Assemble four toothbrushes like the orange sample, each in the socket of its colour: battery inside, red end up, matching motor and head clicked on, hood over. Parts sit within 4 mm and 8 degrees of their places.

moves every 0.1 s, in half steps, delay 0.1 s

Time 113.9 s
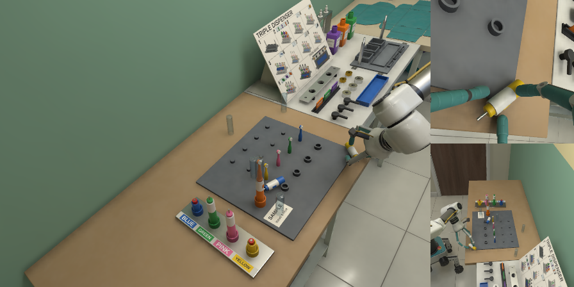C542 R589680430490578561580470552040t500475699i523513699m477514699e664587432

Rt500497501
R504500498
Rt500496501
R502498498t500496501
R502498498t500496501
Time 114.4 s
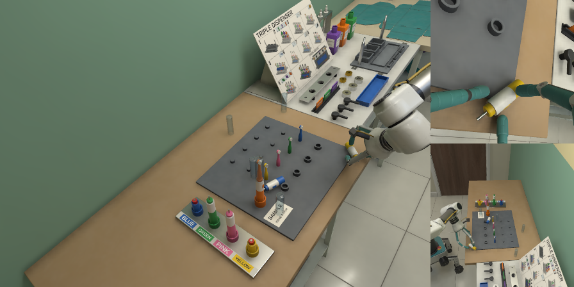C542 R589680430490578561580470552041t500474699i523513699m477514699e664587432

Rt500496501
Rt500496501
Rt500496501
Rt500496501
hold
Rt500501500m504497501
Rt500506500m509494497
Rm509494497
Rm509495497
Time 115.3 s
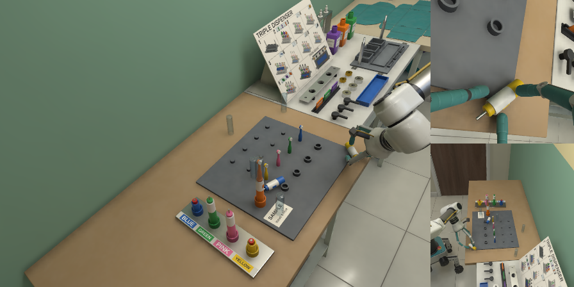C542 R589680430490578561580470552037t500475700i523513699m481511699e664587432

Rm509495497
R500496496t500502500m509495497
Rt500503500m509494496
Rt500504500m507493496
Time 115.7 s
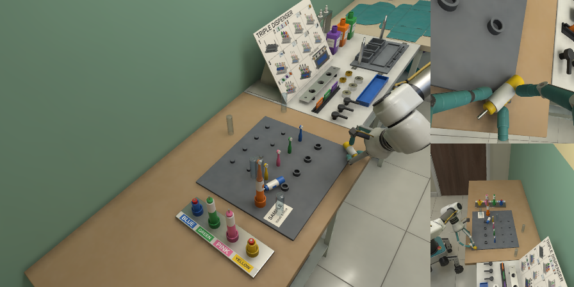C542 R590680430490578561580469552028t500478700i523513699m490507696e664587432

Rm505492497
Rm502492498
Rt500505499m501493499
hold
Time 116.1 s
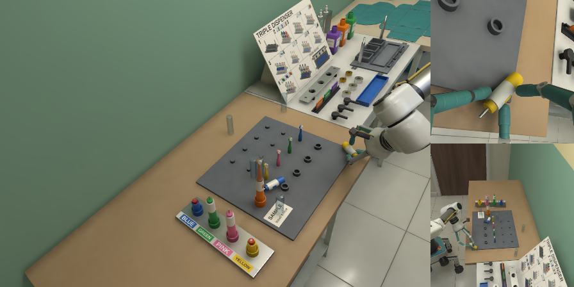C542 R590680430490578561580469552026t500477701i523513699m494506694e664587432

hold
R500498498500502502500t500503499m501496499
R500498498500504502500t500499500m501500500
Ri501501500m499500500
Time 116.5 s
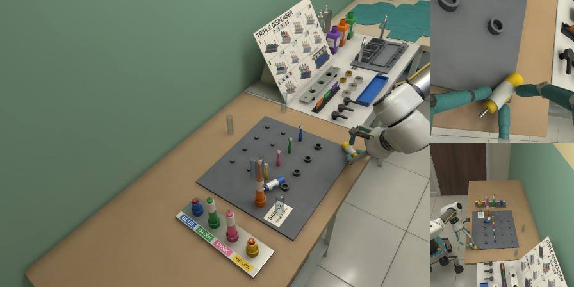C542 R590680430490578561580469552026t500477701i523513699m494507694e664587432

Rt500498500i502501500m498500500
R500500498500498500500t500497500i503502500m498500500
R500502498t500496500i503502500m498501500
R500502496500498498500t500491500i504502500m488505502
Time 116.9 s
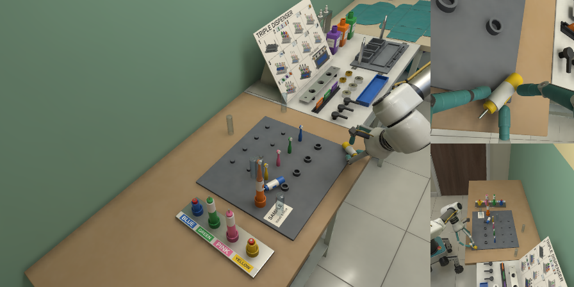C542 R589680430490579561581470551030t500476700i525515699m492508695e664587432

R500502496t500491499i502501500m485506503
R500502496500498498500t500491500i500499500m488505504
Rt500491500i498499500m494502502
R500500496i497498500m497501501
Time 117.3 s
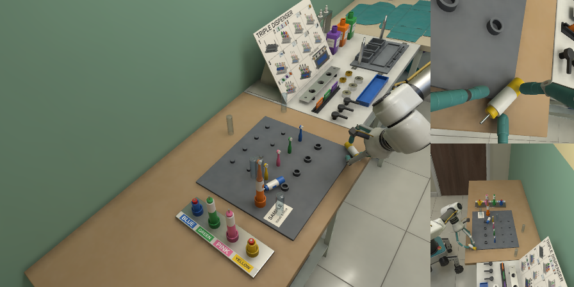C542 R589680431490578561580469552044t500474698i528516699m478514698e664587432

Rt500491501
Rt500492502m499500501
R500500496500500500500
Rt500497502m504497501
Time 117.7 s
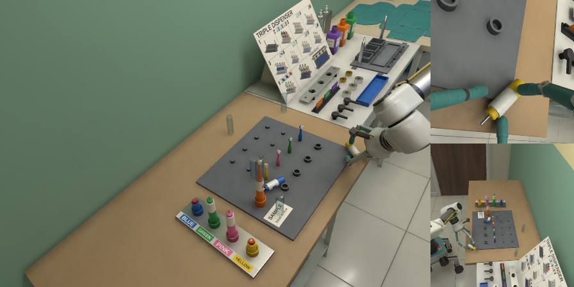C542 R590680431490578561580469552044t500472698i525514699m475515699e664587432

Rt500499501m509495498
R498502496t500503502m509495498
Rt500505500m509495497
Rt500504501m509495497
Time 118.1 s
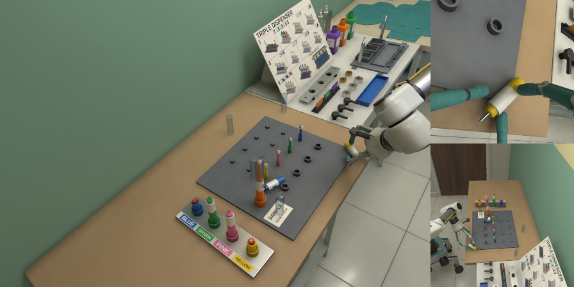C542 R589680430490578561580470552038t500473699i525514699m483510698e664587432

Rt500503500m509495497
Rm509495496
Rm508494496
Rm507492496
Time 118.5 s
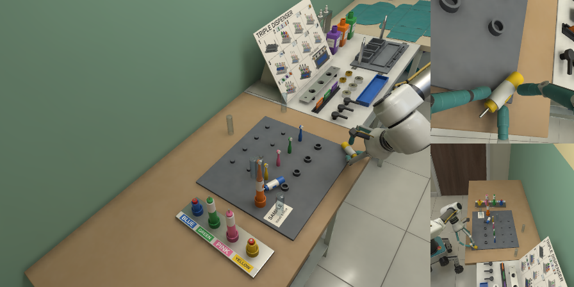C542 R589680430490578561580470552029t500476700i525514699m492506695e664587432

Rm506490496
Rm504489497
hold
Rt500503500m502491498
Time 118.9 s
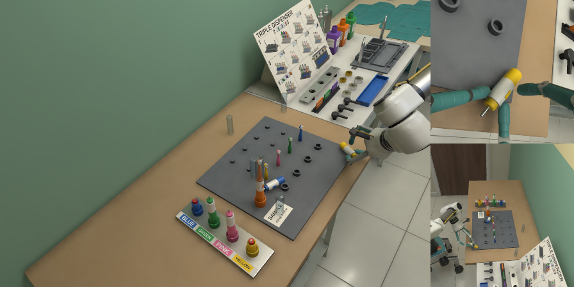C542 R589680430490578561580470552027t500475700i525514699m497504693e664587432

hold
hold
R498478496496502504500m501491498
R491452491489506511500
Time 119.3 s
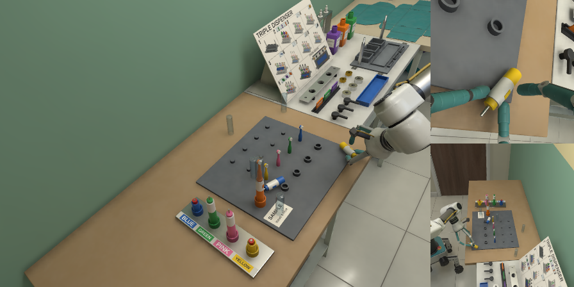C542 R589680430490578561580470552027t500475700i525514699m497504693e665587432

R469424471479514526500t500505498m501493498e563514470
R445410446468522537500t500507498e546518479
R419412424459528544500t500506499m502495499e509516495
R400422412453530546500e477510510
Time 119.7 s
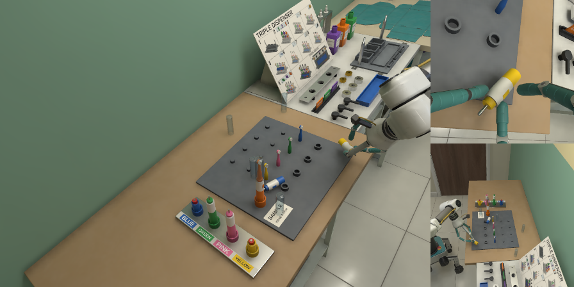C542 R585671426484583554586484549027t500473700i525514699m496502693e672589429

R391436403449532545500t500505499m501494499e450500519
R388448398447534545500e443490524
R388456396445534543500e437484522
R388462394444534541500e436480520
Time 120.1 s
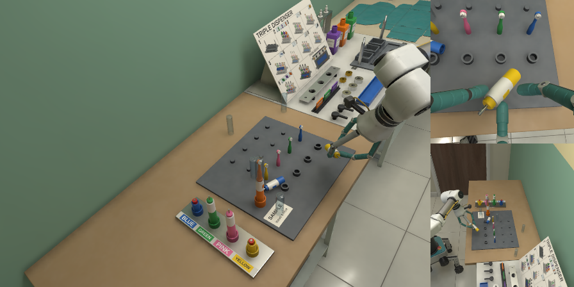C542 R567660410470589534593519532028t500473701i525514699m496502693e664588432

R386466394442534536500
R386470394440532534500
R384474394438532532500
R386476394437532530500
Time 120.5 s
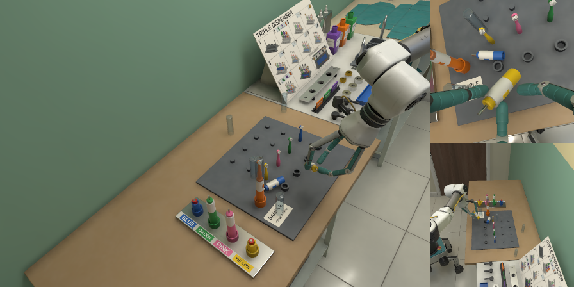C542 R547654391456589512590544503028t500473701i525514699m496502693e650583436

R386480394435532528500
R386484394433530525500e421480502
R388492396433528523500e416480500
R391500401436526520500
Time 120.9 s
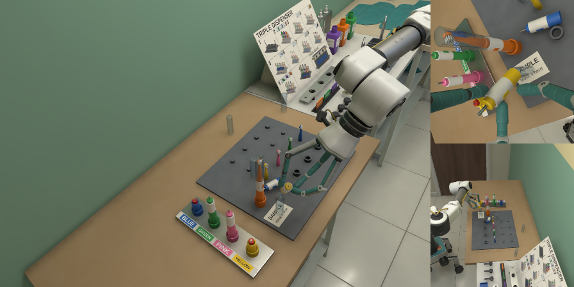C542 R527651372443581490579552469028t500473701i525514699m496502693e635579437

R405512410440522516500
R419522424448518513500
R443532444459512510500
R466536462469510507500
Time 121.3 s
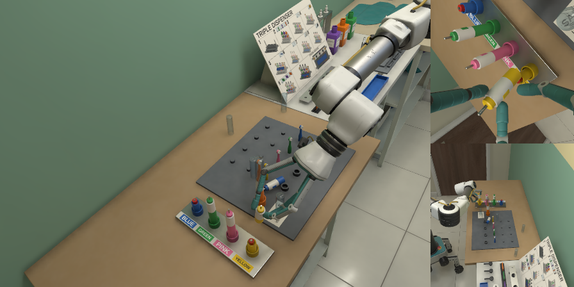C542 R510651356433569472569544442028t500473701i525514699m496502693e619577436

R484528480479506504500
hold
hold
hold
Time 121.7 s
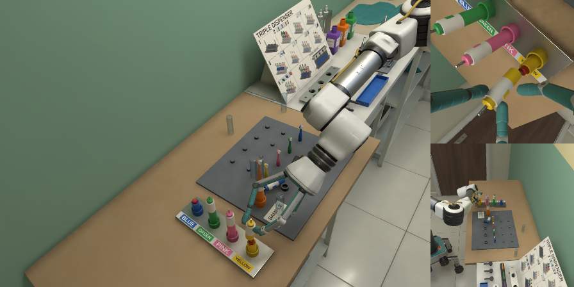C542 R505656351430562466565536433028t500473701i525514699m496502693e614581436

hold
hold
R502498496
hold
R504498496
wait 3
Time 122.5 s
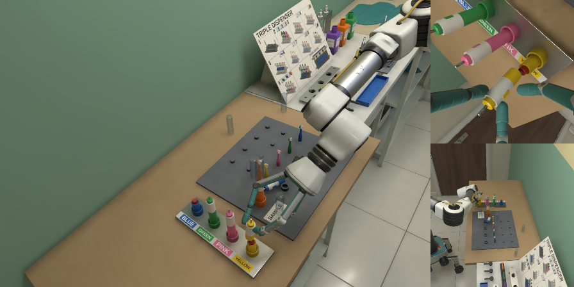C542 R505656351430562465565536433028t500473701i525514699m496502693e615581436

hold
R501502494498500496500
R499506494495500491500
R497508494493500489500
R499508494493500491500
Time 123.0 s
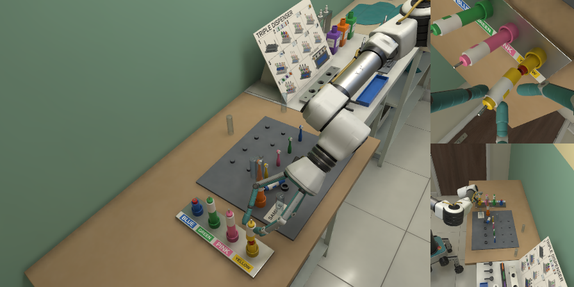C542 R505657351431563465566534433028t500473701i525514699m496502693e614581436

R500512496
R502514496
R502514496
hold
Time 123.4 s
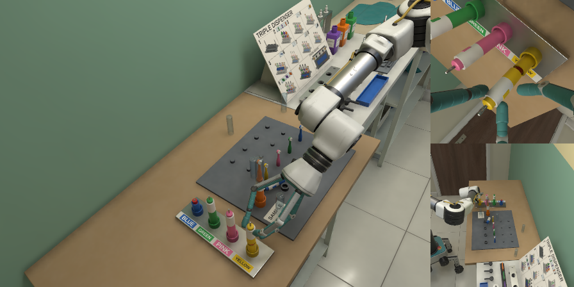C542 R505659351433565463567529432028t500473701i525514699m496502693e613581436

hold
hold
hold
R500498496498502498500t500503499m501497499
Rt500499500m500500501
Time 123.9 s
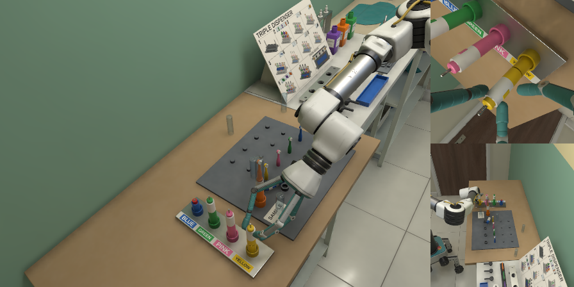C542 R505660351433565463567529432028t500473701i525514699m496502693e613581436

R500498496498502498500i501501500m499500500
Rt500499500i502501500m498501500
R500496496507496495500t500498500i503502500m498501500e490486497
R496494498517492488500t500497500i503502500m497501500
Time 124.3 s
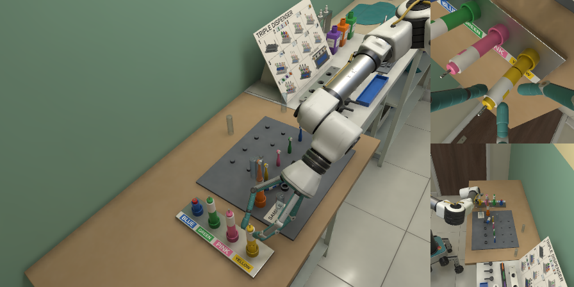C542 R505660351434565463567528431031t500471701i526515699m495504694e612581436

R492490497529486475500t500497499i504502500m488507503
R488488495538482462500t500499499i501501500m484509504
R484486494543480452500i499500500m485509504e392434459
R484486494545478448500t500501500i497499500m491505503e377432443
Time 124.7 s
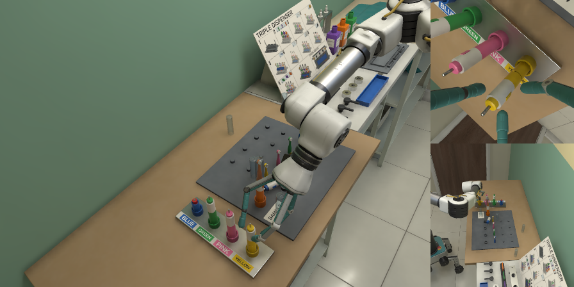C542 R504660352447579470576528441046t500468700i530517699m481511697e604576433

R482486494546476446500i497498500m495503502
R484488494542474446500
R484488494537476449500
R486490495531478455500m499500500
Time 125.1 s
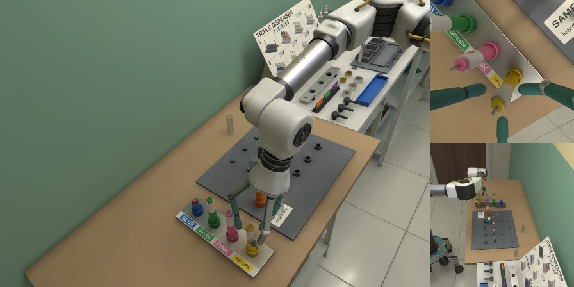C542 R503660352477597487589515458048t500469700i527515699m475515699e583565422

R490492495524482464500
R494494495517488474500
R496496498510492483500
hold
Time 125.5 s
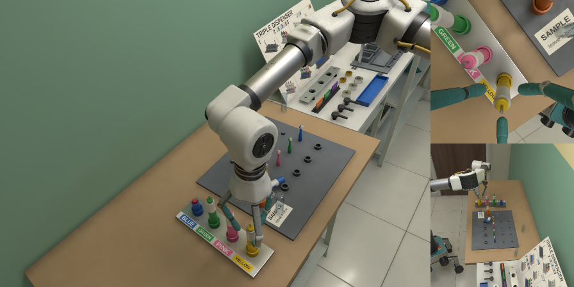C542 R502659352498600499595501468048t500469700i526515699m474515699e569561411

hold
hold
hold
R502500496500504502500t500507499i495497500m505497500
Rt500512499i490495500m510495500
